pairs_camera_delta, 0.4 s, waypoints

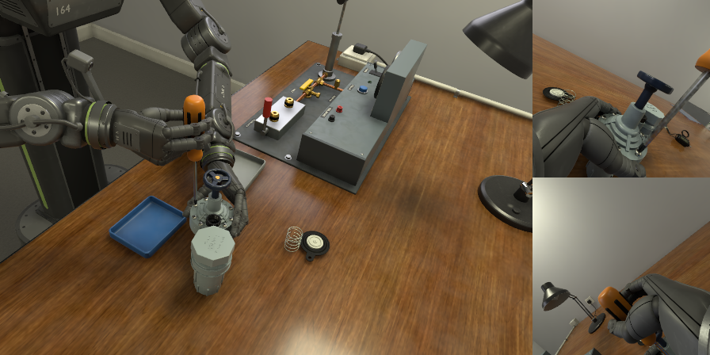R -93 -79 551, 79 -25 56, 59 57 -58, 16, tips 14 26 104, 21 54 104, 6 56 105, -9 36 47, -18 35 42. L -94 73 646, -43 77 -47, -90 -36 23, 71, tips 13 2 105, 17 -87 105, 3 -78 107, -11 -77 103, -23 -77 90. Camera 566, 12 -73 -67

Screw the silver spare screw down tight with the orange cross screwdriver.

R: position x=-2 y=-1 z=-1 rotation rx=+1.1 ry=-7.9 rz=-6.9 grip=-1 thumb thumb_x=+0 thumb_y=+1 thumb_z=-1 index index_x=+0 index_y=+0 index_z=+0 ring ring_x=+0 ring_y=+0 ring_z=+0 little little_x=+0 little_y=+0 little_z=+0 | L: position x=+0 y=+1 z=+1 rotation rx=+0.1 ry=-0.1 rz=+0.1 grip=-15 thumb thumb_x=-3 thumb_y=-20 thumb_z=+1 index index_x=-1 index_y=+8 index_z=+2 middle middle_x=+0 middle_y=+14 middle_z=-2 ring ring_x=+2 ring_y=+2 ring_z=+0 little little_x=+0 little_y=+0 little_z=+0
